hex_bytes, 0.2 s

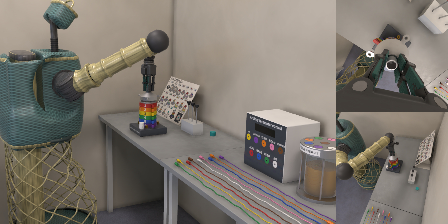R -110 498 2715, 0 100 0, 72 0 -69, 26. Base. Camera 780, 0 23 97, 100 -2 0

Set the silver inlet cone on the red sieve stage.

7F57FC872800800800DA5800800800
